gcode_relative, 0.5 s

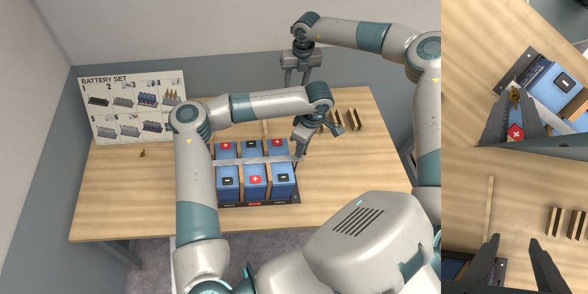R 735 -199 247, 0 0 -100, -18 -98 0, 50. L 488 -134 217, 0 0 -100, -62 78 0, 17. Base. Camera 14 195 1072, 55 -7 -84, -22 -97 -6

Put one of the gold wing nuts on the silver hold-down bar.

T2 G91 G1 X0.1 Y2.1 Z-4.3 A-0.3 B0.3 C0.0 S0.0
